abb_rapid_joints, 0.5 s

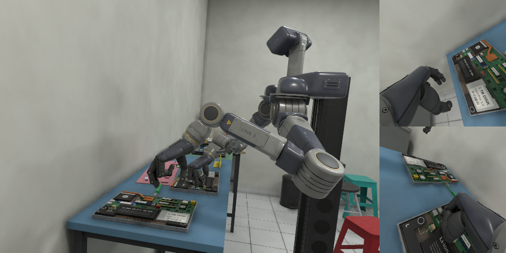R joints 38 43 -100 109 22 -55 39, 398 53 25, 4 19 -98, 76 63 15, 0, tips 21 44 80, 17 46 124, 6 43 74, -10 40 66, -22 39 59. L joints 93 65 -74 109 57 -77 19, 433 427 153, 0 0 -100, -98 -20 0, 52, tips 15 -13 124, 24 -80 125, 7 -80 125, -10 -40 66, -22 -39 60. Torso joints 603. Base. Camera 259 1136 404, 17 -98 -11, -98 -18 7
T_ROB_R: MoveAbsJ [38.4,43.0,-99.6,108.7,21.9,-55.4,39.0], vmax, fine, tool0;
T_ROB_R: g_MoveTo 0.0;
T_ROB_R: Set_thumb [20.9,44.3,80.3];
T_ROB_R: Set_index [17.5,46.2,124.0];
T_ROB_R: Set_middle [6.2,43.3,74.3];
T_ROB_R: Set_ring [-10.0,39.9,65.9];
T_ROB_R: Set_little [-22.0,39.0,59.5];
T_ROB_L: MoveAbsJ [92.6,65.0,-73.9,108.9,57.5,-77.1,19.2], vmax, fine, tool0;
T_ROB_L: g_MoveTo 51.7;
T_ROB_L: Set_thumb [15.0,-13.2,124.1];
T_ROB_L: Set_index [23.9,-79.9,125.2];
T_ROB_L: Set_middle [6.6,-79.9,125.4];
T_ROB_L: Set_ring [-10.2,-39.9,66.1];
T_ROB_L: Set_little [-21.6,-39.0,59.6];
Set_torso [603.4];
Set_base [0.0,0.0,0.0];

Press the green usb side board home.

T_ROB_R: MoveAbsJ [39.1,41.7,-101.3,106.0,21.0,-53.3,38.4], vmax, fine, tool0;
T_ROB_R: Set_thumb [21.4,44.3,80.8];
T_ROB_R: Set_index [16.7,47.6,124.3];
T_ROB_R: Set_middle [6.2,43.3,74.2];
T_ROB_R: Set_ring [-10.0,39.9,66.6];
T_ROB_R: Set_little [-21.8,39.1,59.6];
T_ROB_L: MoveAbsJ [92.2,65.2,-73.8,108.4,57.5,-77.1,19.2], vmax, fine, tool0;
T_ROB_L: g_MoveTo 52.0;
T_ROB_L: Set_thumb [15.0,-12.6,124.2];
T_ROB_L: Set_ring [-10.3,-39.9,66.1];
T_ROB_L: Set_little [-21.4,-39.5,59.7];
Set_torso [602.0];
Set_base [0.1,-0.1,0.0];
